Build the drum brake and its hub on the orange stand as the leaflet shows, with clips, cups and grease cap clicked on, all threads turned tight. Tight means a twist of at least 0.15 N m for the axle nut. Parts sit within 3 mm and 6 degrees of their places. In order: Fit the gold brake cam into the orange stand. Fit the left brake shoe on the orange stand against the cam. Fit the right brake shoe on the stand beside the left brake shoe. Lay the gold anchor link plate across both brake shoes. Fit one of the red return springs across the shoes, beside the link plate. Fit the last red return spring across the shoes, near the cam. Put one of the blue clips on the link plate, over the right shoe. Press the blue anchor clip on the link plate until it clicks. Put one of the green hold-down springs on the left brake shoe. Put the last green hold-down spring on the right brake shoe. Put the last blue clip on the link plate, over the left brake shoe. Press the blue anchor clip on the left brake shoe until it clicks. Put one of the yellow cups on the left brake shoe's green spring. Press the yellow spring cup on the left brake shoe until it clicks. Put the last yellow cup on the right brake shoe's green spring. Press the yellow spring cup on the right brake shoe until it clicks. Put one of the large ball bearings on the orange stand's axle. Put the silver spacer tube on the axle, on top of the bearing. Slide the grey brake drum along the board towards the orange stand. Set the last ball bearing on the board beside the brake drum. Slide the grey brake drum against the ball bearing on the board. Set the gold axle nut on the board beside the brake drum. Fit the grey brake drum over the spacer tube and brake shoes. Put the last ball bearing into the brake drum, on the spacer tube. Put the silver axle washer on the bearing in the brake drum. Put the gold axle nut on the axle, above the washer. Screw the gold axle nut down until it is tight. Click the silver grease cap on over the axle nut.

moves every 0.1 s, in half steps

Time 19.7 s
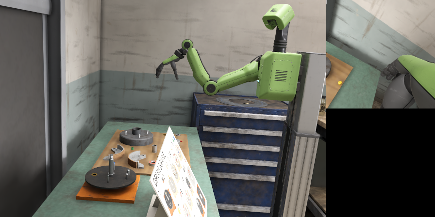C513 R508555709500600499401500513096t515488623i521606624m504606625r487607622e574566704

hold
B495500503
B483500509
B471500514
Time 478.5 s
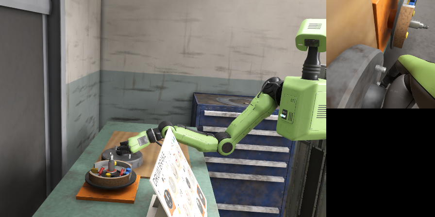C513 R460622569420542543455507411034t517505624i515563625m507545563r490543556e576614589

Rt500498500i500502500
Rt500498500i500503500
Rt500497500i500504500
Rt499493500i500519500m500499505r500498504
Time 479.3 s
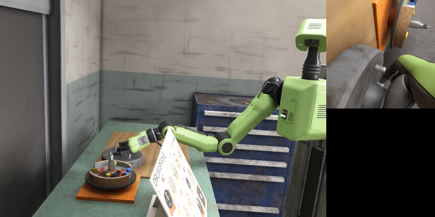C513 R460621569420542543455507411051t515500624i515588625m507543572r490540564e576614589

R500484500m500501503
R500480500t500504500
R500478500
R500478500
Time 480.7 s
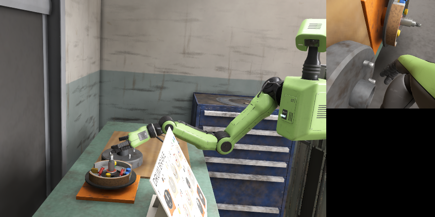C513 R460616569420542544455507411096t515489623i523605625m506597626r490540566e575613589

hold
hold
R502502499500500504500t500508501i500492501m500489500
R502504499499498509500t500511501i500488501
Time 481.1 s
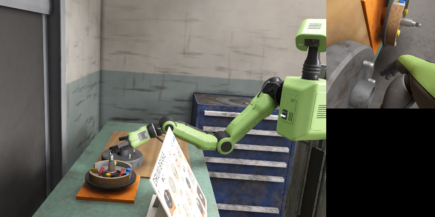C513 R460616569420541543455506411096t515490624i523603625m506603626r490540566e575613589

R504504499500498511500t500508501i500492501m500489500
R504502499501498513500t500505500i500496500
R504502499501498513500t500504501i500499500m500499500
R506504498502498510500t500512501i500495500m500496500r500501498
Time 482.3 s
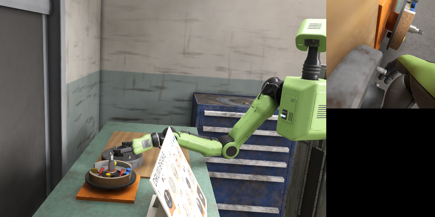C513 R462621569413528541457500410076t515501624i523593626m506592625r490541566e582618591

R500508500
R500506500
R502504499
hold
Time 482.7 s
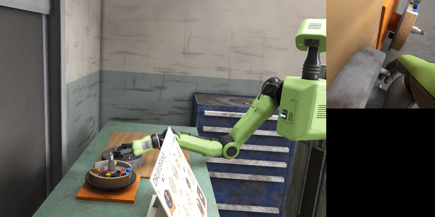C513 R462622569413528541457500410077t515501624i523592626m506592625r490541566e582619591

hold
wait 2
R500500500t500505500i500497500m500496500
Ri500496500m500495500
Rt500505500i500496500m500495500
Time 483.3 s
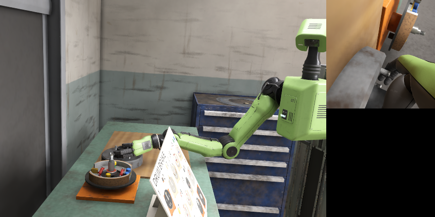C513 R462622569413528541457500410070t515504624i523589626m506588625r490541566e582619591

Rt499500500i500496500m500495500
R499500498t500499500i500496500m500495500
Ri500496500m500495500
Ri500496500m500495500
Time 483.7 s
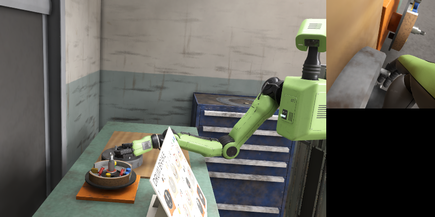C513 R462623569413528541457500409065t515503624i523584626m506582625r490541566e582619591

R500500500i500496500m500495500
Rt500501500i500495500m500495500
Ri500495500m500495500
Ri500495500m500495500
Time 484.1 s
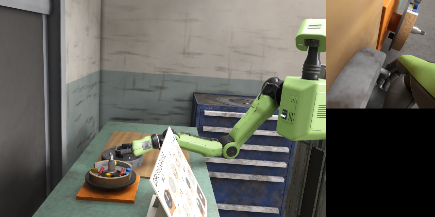C513 R462623569413528541457500409059t515503624i523578626m506576625r490541566e582619591

Ri500495500m500495500
Ri500495500m500495500
Ri500495500m500495500
Ri500494500m500495500
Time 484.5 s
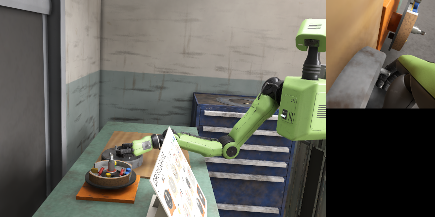C513 R462623569413528541457500409052t515504624i523572626m506569625r490541566e582619591

Ri500495500m500495500
Ri500494500m500495500
Ri500494500m500495500
Ri500494500m500500499
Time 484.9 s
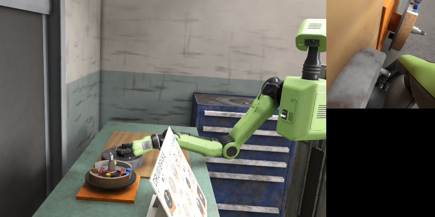C513 R462623569413528541457500409048t515503624i523566626m506566626r490541566e582619591

Rt500504500i500499499m500498499
Rt501519500i499493498m500492497r500500499
Rt502534496i498487495m500485494r500500497
Rt503543492i498481493m499481491
Rt503541492m499481491r500500497
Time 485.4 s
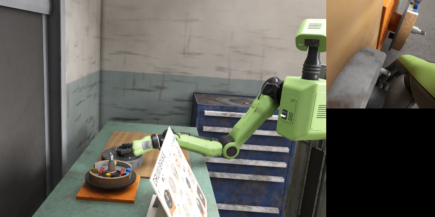C513 R462623569413528541457500410043t515507624i524565625m506565625r490541563e582619591

Rt503542491i497480493m499479491r500500497
hold
Rr500500497
hold
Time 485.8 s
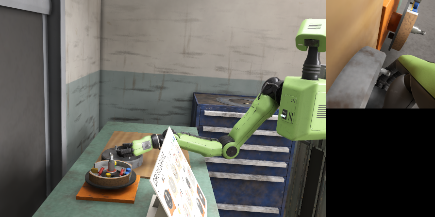C513 R462622569413528541457500409043t515507625i523564625m507564626r490541560e582619591

Rr500501497
hold
hold
Rr500501499
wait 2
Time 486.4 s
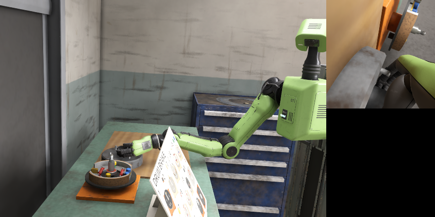C513 R462622569413528541458500409043t515506624i524564625m507564626r490543556e582619591

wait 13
Rt504543490i498481493r500501499
hold
hold
hold
hold
hold
hold
R502500499502500499500
R502500499504500499500
R502498499504500499500
R504496499504500499500
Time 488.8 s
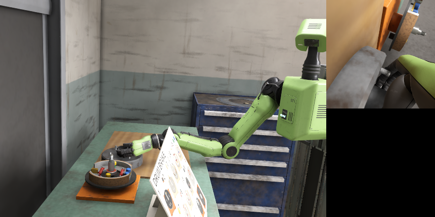C513 R462622569413528541458501409043t516506624i524564625m508564626r490543556e582618591

R504496500504500499500
R503494501504500499500
R503494501
R503494501502500499500
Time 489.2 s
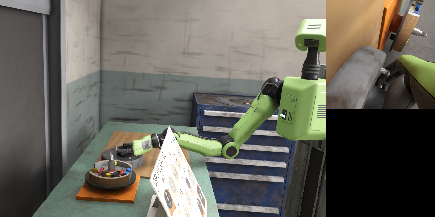C513 R462622568413528541458504409043t518506624i524564625m508564626r490543556e582618591

R503494501502500499500
R503492501504500499500
hold
R503492501
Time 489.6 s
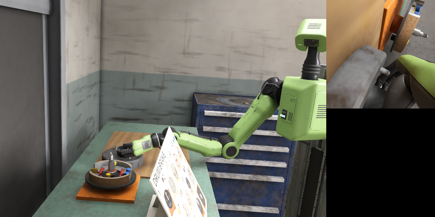C513 R462622568413528541459506409043t519506624i524564626m508564626r490543556e581618590

R503492501503500501500t499542491
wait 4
R503490501t497542490i497481493
hold
hold
R503488503
hold
R503488501503500501500
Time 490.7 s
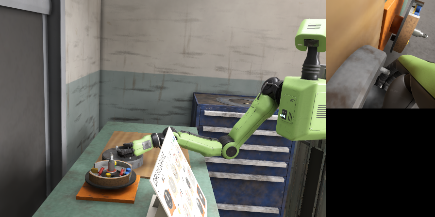C513 R462622568413528541459506409043t519507624i525565626m508564626r490543556e582618590

hold
Rt496542491
hold
R501486502
hold
Rt495542491
R503486501
hold
hold
R503486501t493542491
hold
hold
R503486503
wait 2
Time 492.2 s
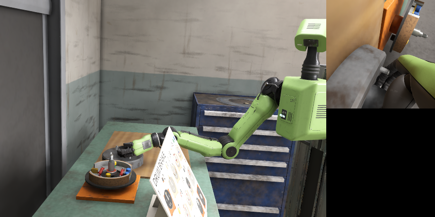C513 R462622568413528541459506409043t519507624i526565626m508564626r490543556e582618591

hold
Rt492542491i496481494
hold
hold
R504488500
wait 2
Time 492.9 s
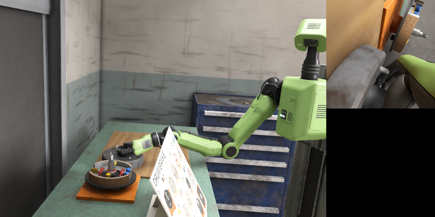C513 R462621568413528541459506409043t518507624i526565626m508564626r490543556e582618591

hold
hold
R504488500
hold
R504486500
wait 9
R503488501500500500500
